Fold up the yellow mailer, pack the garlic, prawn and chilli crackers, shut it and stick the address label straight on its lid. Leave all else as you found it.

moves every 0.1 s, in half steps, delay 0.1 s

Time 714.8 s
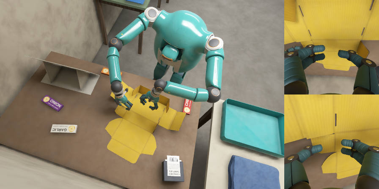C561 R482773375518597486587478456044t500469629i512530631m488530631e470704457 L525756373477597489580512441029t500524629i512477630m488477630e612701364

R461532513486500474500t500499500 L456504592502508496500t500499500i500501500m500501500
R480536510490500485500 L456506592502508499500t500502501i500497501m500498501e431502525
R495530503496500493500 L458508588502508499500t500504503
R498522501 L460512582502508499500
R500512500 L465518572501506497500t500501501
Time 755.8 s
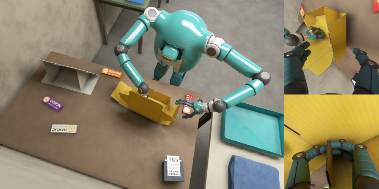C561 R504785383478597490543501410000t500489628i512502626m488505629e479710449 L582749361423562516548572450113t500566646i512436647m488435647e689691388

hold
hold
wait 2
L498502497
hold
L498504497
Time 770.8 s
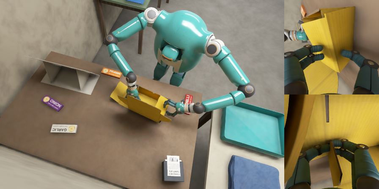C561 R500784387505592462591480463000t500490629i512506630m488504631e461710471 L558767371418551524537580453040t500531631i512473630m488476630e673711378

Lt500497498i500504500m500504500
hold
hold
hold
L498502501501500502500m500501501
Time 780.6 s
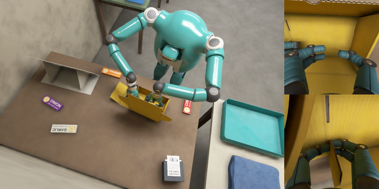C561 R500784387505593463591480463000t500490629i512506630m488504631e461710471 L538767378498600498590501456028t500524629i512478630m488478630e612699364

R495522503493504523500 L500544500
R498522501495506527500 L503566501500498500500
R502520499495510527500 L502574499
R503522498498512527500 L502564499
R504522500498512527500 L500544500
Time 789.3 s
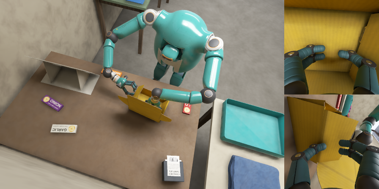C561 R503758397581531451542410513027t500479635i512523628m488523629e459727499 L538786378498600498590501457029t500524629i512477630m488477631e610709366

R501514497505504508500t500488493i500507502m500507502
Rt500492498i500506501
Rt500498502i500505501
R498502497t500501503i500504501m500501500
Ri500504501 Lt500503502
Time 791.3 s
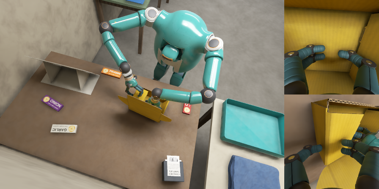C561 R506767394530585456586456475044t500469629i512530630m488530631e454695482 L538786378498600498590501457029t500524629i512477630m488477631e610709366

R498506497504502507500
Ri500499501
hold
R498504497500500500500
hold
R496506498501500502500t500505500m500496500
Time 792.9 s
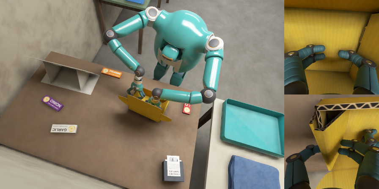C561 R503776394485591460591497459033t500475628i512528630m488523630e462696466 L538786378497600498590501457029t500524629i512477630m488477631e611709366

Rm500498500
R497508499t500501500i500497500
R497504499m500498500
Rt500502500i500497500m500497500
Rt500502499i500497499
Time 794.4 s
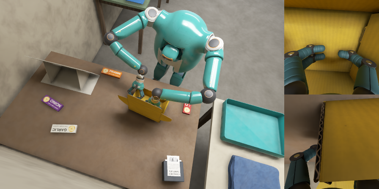C561 R502778395475580446591499458017t500484627i512520629m488517630e462702468 L538786378497600498590501457029t500524629i512477630m488477631e611709366

Rt500505498i500493498m500491496
Rt500506498i500493498m500491496
R497508502i500493498m500490496
R497514502t500507497i500492497m500490495
R499520503t500507497m500489495e503506493
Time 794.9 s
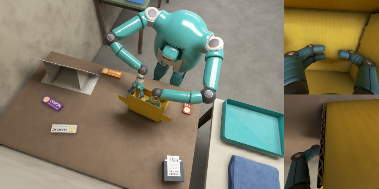C561 R502779395475580445591500458012t500486627i512516629m488514630e462703468 L538786378497600498590501457029t500524629i512477630m488477631e611709366

R499524503503502501500t500508497i500493498e506508491
R499524503504504502500i500493498m500489496
R499524503505504504500t500509495i500492497
R499524503505504504500t500510495
hold
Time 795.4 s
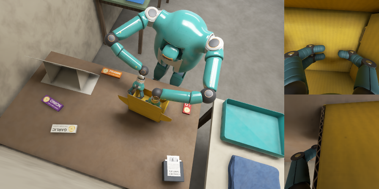C561 R502780395472579446590502456011t500486627i512515629m488513629e463704466 L538786378497600498590501457029t500523629i512477630m488477631e611709366

Rt500511494i500491496m500489495
hold
Rt500510495i500492497
Rm500489496
Rt500511494i500491496m500488495
R497518502502500499500t500513493i500490495m500487494
R497510502503498498500t500513492i500489495m500486494
R497506502508498495500t500514492
R498502501511496491500i500488494m500485493
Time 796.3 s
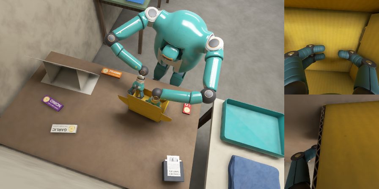C561 R502780395473580447590502456010t500487627i512515629m488513629e463703466 L538786378497600498590502457029t500523629i512477630m488477631e611709366

R498504501511498491500
R498504501512498493500
hold
hold
R498506501
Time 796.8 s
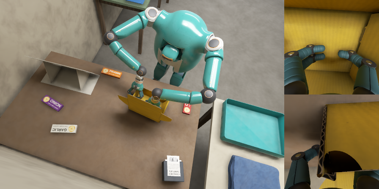C561 R502779396479586454591499458010t500487628i512515630m488513630e462700466 L538786378497600498590502457029t500523629i512477630m488477631e611709366

hold
R498506501504500500500
Li500487508
hold
R498506501502500499500
Ri500487492m500485492
R498504501500498496500 Lt500502503
R498502501499494491500
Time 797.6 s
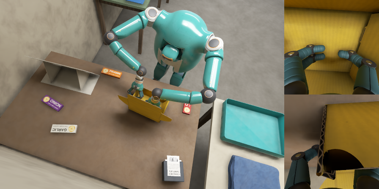C561 R502779396479586454591499458010t500487628i512515630m488513630e461700467 L538786378497600498590502457029t500523629i512477630m488477631e611709366

R498500501497492488500
R498498501496492486500
R500498500495490484500
R499498498492490484500
R500498500495492489500
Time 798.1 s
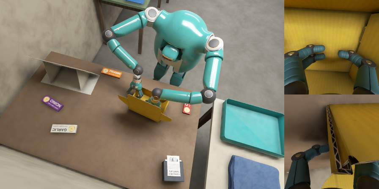C561 R502779396491586450592489464010t500487628i512515630m488513631e458700472 L538786378497600498590501457029t500523629i512477631m488477631e611709366

Lt500502502
hold
Li500487507
hold
Ri500486490m500484490
Rt500511494i500488492m500486492
R500502496510502501500t500505498i500495497m500494497
R500504493525506503500t500499500i500501500m500501500
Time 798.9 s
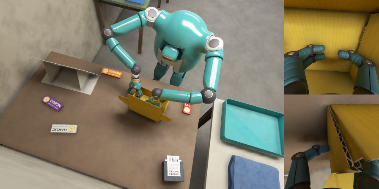C561 R502779396496585448593484466010t500487627i512515631m488514631e457700475 L538786378497600498590501457029t500523629i512477631m488477631e611709366

R500508493533508503500t500498500i500502500m500502500
R498514494536506501500t500497500i500503500m500503500
R498518497538504500500i500502500m500502500 Lt500503502
R501516497538504500500t500498500
R501516497535502499500
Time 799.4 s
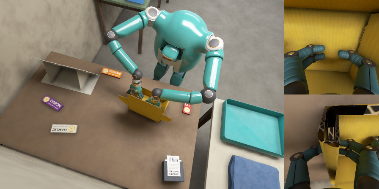C561 R502782396491596475591497458017t500484628i512519631m488518631e464695462 L538786378497600498590501457029t500523629i512477631m488477631e611709366

R498514497533502496500
R498510497521502496500
R499504498508500497500i500500499
hold
hold
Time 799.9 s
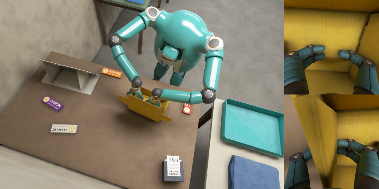C561 R503784396494600497590505457019t500483628i512519631m488518631e470696455 L538786378497600498590501457029t500524629i512477630m488477631e611709366

Rt500501502i500498500m500499499
Rt500503502i500495500
hold
Rt500500499i500499499m500498499
Rt500506495i500494496m500492496
Rt500513491i500489493m500487493
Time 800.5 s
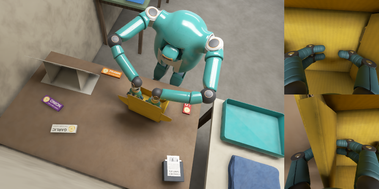C561 R503784396494600497590505457016t500484629i512518631m488518630e470696455 L538786378497600498590501457029t500524629i512477630m488477631e611709366

Rt500516490i500486493m500486493
Rt500513492i500490495
R502500496t500514492i500489495m500488495
R502500496500500496500t500514492i500489495m500488495
R502498496496500490500t500515491i500488495e491496508
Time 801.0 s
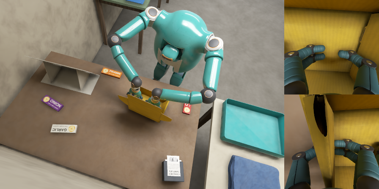C561 R502784397494600497590504457007t500488627i512512629m488512629e469697455 L538786378497600498590501457029t500524629i512477630m488477631e611709366

R504500495493498485500i500488494m500487494
R504500495492498484500t500515490m500487493 Lt500502503
hold
R504500495498500494500
hold
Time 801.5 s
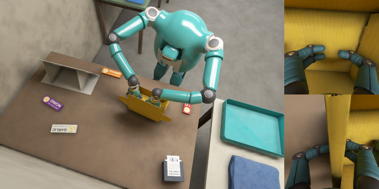C561 R502784397503600493590494458005t500489627i512512630m488512630e466697459 L538786378498600498590501457029t500524629i512477630m488477631e611709366

hold
R502496496485500507500
R499494498472500515500 Lt500502502
R499490498469500518500
R501486497469500518500t500516490i500486493m500485491
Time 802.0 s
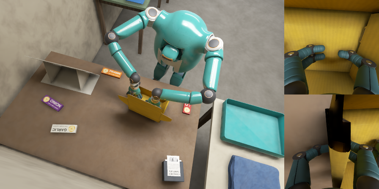C561 R502784396496598480591495458005t500489628i512512630m488512631e464696462 L538786378498600498590501457029t500523629i512477630m488477631e611709366

R501486497470500519500
R501486497471502518500t500517487i500486492m500484490 Li500487508
R501490497475502513500
R502490499481502512500t500518486i500486493
R502498499491502508500
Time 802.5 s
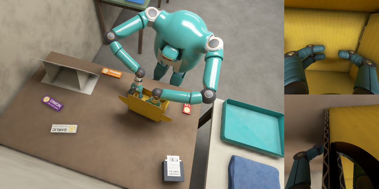C561 R501782396481589457591499458004t500490630i512511630m488510631e462698465 L538786378497600498590502457029t500524629i512477630m488477631e611709366

R502506499497502507500
R502512499500504507500
R502514499500504507500
hold
R502514499
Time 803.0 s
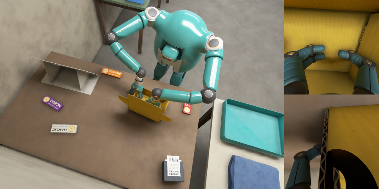C561 R501782396479587456590500457003t500490630i512511630m488511631e463699464 L538786378497600498590501457029t500524629i512477630m488477631e611709366

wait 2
L504516502t500511503i500477506m500491500
L505506504t500519508i500463513m500483511
R502514499 L505498504t500530514i500453515m500476516
L504496502t500539511i500451509m500474513
L503504501t500539504i500456501m500476506
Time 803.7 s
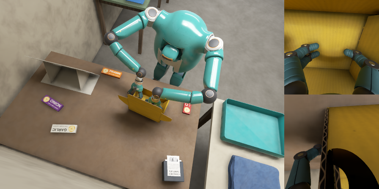C561 R501782396479588456590500457003t500490630i512511630m488511631e463700465 L538782379496600498590503457083t500546641i512441646m488452645e611708365

L506506498t500545495i500472494m500474501
L510504496t500538492i500496501m500482500
L505494497t500521493i500506504m500488499
L503488498t500508497i500510505
L503490498t500504498m500499500
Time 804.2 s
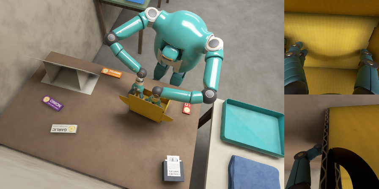C561 R503782395479587456590500457003t500491630i512511630m488511631e463700463 L538781379497600498590501457126t500584642i512423645m488426646e611707365

L505494497t500502498
R492516505502504506500 Lt500501499
Lt500501500
L502500499t500500501
Lt500499501
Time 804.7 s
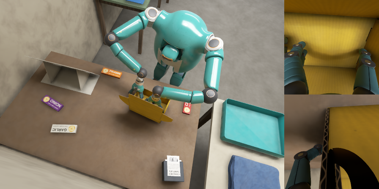C561 R502782395478587456590501457003t500491630i512511630m488511631e464700463 L538780378498600498590501457126t500581643i512425646m488426646e612706365

Rt500518485i500486493m500483489 L503502498t500498500
Lt500498500
Lt500498500
L500504500
L500506500t500499500
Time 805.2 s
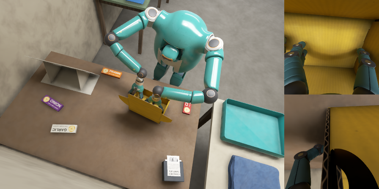C561 R502782395478587457590501456003t500491630i512512630m488511631e464700463 L539780378498600497590501457126t500577645i512425646m488426646e612706365

L500506500t500499500
L500506500
L500506500
hold
L500504500
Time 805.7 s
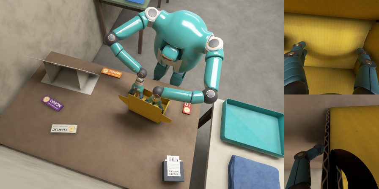C561 R502782395478587457590501456003t500491630i512512630m488511631e464700463 L539781378498600497590501457126t500576645i512425646m488426646e612707365

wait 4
Rt500518484i500486494
hold
hold
hold
L494488502498502501500
L489470502494504502500
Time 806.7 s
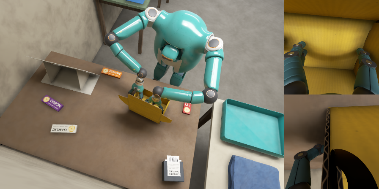C561 R502782395478587457590501456003t500491630i512512630m488511631e464700463 L539781378498600497590501457126t500576645i512425646m488426646e612707365

L491446501
L496430500498502501500
L501428497
L507436496
L512454493
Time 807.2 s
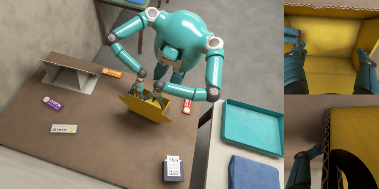C561 R502782395478587457590501456003t500491630i512512631m488511631e464700463 L538765378496600494589501455126t500576645i512425646m488426646e612699363

L516476492
L513498494
L508514495e506498498
L504522495
R496514505i500487495 L501522497t500499501
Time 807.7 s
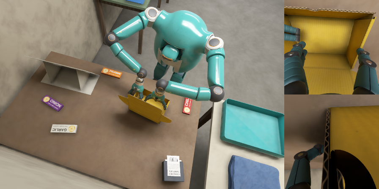C561 R502783395478588457590501456003t500491630i512512631m488511631e464700463 L541762377497600494589501455126t500576645i512426646m488426646e615696362

L502522499500500500500
hold
hold
Lt500497501
hold
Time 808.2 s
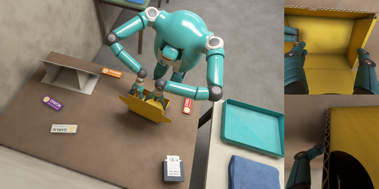C561 R502783395477588457590502456003t500491630i512512631m488511631e464700463 L541763377499600493589498455126t500577645i512425646m488426646e614696363

Lt500497502
R495518503t500514488i500490496m500487492 Lt500496502
R498514501498504504500t500505496i500496499m500495497
R502506496t500499500i500501500m500501500e508502490
R502502496497502502500t500498500i500502500m500502500
R501498497t500497500i500503500m500503500
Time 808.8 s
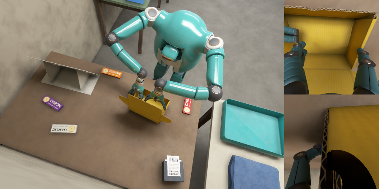C561 R502782395477588457589501455006t500489630i512513631m488513632e464699462 L541763377499600492589497455126t500577645i512425646m488426646e613696363

R500496500496500500500t500496500i500504500m500504500 Lt500494502
R500492500t500487500i500512500m500511499 L503512498
R501480502499500498500t500481499i500519500m500518498 L502502499t500494503
R500462500t500480505i500524511m500523509 L504486500t500494503
R497446499t500479514i500524515m500520514 L518468495502500506500
